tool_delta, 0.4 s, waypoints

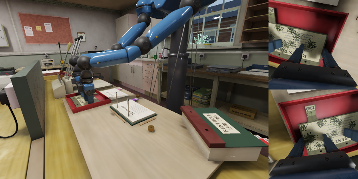R -360 274 789, 10 98 -15, 57 -18 -80, 64. L -271 275 664, -10 98 14, 57 17 -80, 64. Base. Camera 321, -1 30 95, 100 3 0

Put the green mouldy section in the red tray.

R500501488504501499499 L500500490497500500499 B500500500
